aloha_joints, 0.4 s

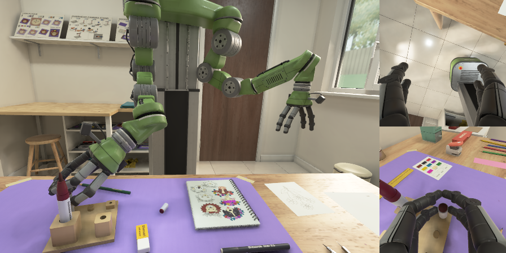R joints 9 -32 71 52 102 86 -38, 473 -450 62, 19 -80 -57, -97 -23 0, 0, tips 19 -7 146, 18 6 146, -18 17 146, -18 -17 146. L joints 25 -35 89 62 67 -157 132, 398 349 133, 0 0 -100, 0 -100 0, 126, tips 18 74 147, 18 -74 147, -18 -74 147, -18 74 147. Torso joints 643. Base. Camera 914 -351 301, -89 39 -23, 40 92 3
[0.444, -0.611, 1.560, 1.076, 1.176, -2.733, 2.303, 1.00, 0.018, 0.074, 0.147, 0.018, -0.074, 0.147, -0.018, -0.074, 0.147, -0.018, 0.074, 0.147, 0.150, -0.567, 1.247, 0.901, 1.779, 1.506, -0.670, 0.00, 0.019, -0.007, 0.146, 0.018, 0.006, 0.146, -0.018, 0.017, 0.146, -0.018, -0.017, 0.146, 0.643, 0.000, 0.000, 0.000]

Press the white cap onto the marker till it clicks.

[0.444, -0.605, 1.542, 1.088, 1.176, -2.733, 2.303, 1.00, 0.018, 0.074, 0.147, 0.018, -0.074, 0.147, -0.018, -0.074, 0.147, -0.018, 0.074, 0.147, 0.151, -0.589, 1.291, 0.914, 1.777, 1.532, -0.709, 0.00, 0.019, -0.004, 0.145, 0.018, 0.001, 0.144, -0.018, 0.013, 0.145, -0.018, -0.012, 0.145, 0.646, 0.000, 0.000, 0.000]
